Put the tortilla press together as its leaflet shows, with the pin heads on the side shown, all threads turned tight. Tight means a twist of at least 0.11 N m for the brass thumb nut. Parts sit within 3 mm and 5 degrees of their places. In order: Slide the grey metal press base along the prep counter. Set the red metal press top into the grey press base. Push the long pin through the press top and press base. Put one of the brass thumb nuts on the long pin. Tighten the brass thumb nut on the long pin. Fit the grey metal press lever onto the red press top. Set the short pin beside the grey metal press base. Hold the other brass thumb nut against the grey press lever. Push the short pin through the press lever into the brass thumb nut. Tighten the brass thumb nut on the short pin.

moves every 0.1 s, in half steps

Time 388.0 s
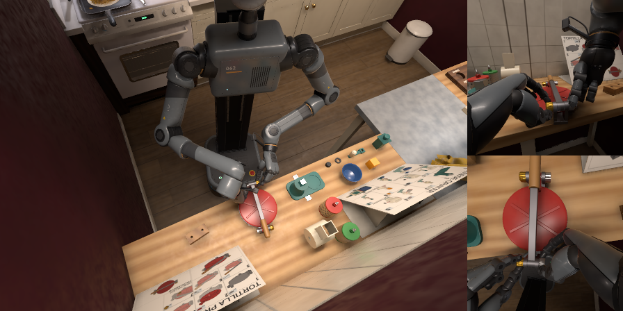C563 R526752340538557573488581443004t515534623i525564624m506545563r486542556e445719384 L540754348456573448455533583003t516465623i525437624m506455564r486457556e621724447

Rt503506498i500497499m500500502r500500502 Lt502487496i499510497
R499504506500500500500t501502500i500498500m500500501r500500501 L500498500503500500500t501494499i500505499
R498504504494500499500t499500500i500499500m500500499r500500499 L500498500506500501500t500501500i500501500e506494491
R498502507475500494500t499499500i500501500 L502496496525498506500i500499500e509490476
R499500508450500487500t499499500 L504494492550498513500t500502500i500499500
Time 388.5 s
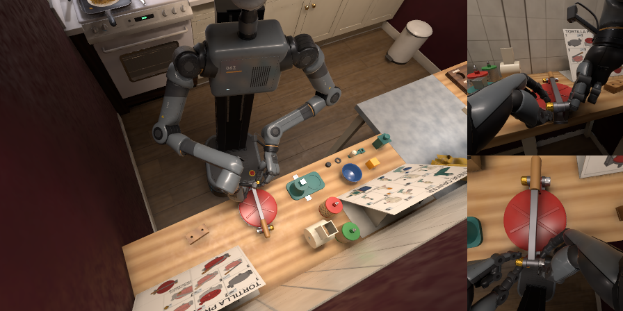C563 R526753341539562568490576436006t515532624i525565625m506545564r486542557e442720386 L540754347455576454454524585006t515467623i525435625m506455564r486457556e622723444

R498498511434500482500t500498500i500502500 L503494490566500515500t500502500i500498500
R497498512428498481500i500502500 L501496492573500518500
R498498511426498481500t501498500i500501500m500500501 L501500492576500518500t501500499i500500499
R500500510420500477500t501495500i500499500m500499505r500499504 L501502492580502520500i500502499
R498502511416502475500t501496500m500498507r500498506 L501502492584500519500i500502500
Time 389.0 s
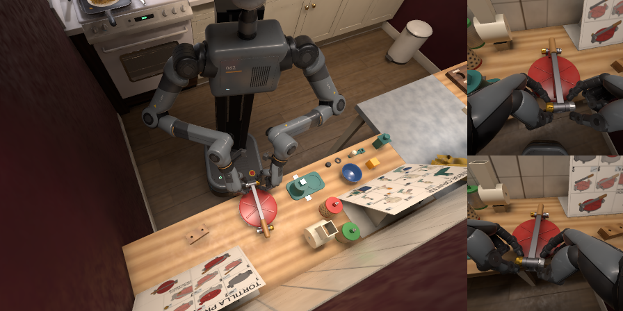C563 R525753341554584511500513401011t516528624i525567625m506544567r487541559e427724410 L541754347439578514456452576008t516469623i525435624m506455564r486457556e622719426

R497500512418500477500t501497500m500499507r500498508 L501502492584500519500
R498502514420500477500m500500506 L501502492579500519500
R500506513441500484500r500500504 L501500494558500514500
R503508510m500501503 L502500499
R502502503493500498500 L501500502506500501500i500502499
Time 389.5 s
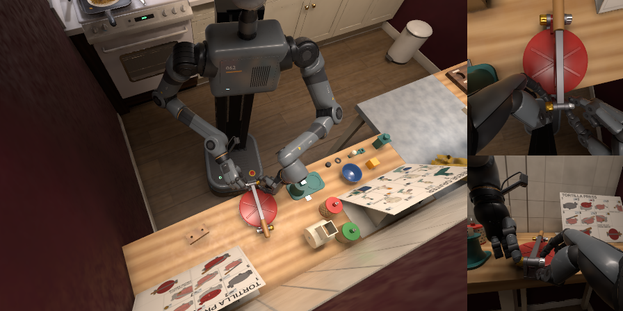C563 R526753343563573473500465406012t516526624i525566625m506544574r487540566e432730442 L541753347432555548464417543008t516469623i525434625m506455564r486457556e615716411

Rm500500501 Li500503499
Rt500501500i500501500 Lt501503501i500501500m500501503r500501502
Rt500505500 Lt501498501i500499501m500501511r500503510
hold
Rt500505500i500501500 Lt500496500i500499500m500500507r500501507
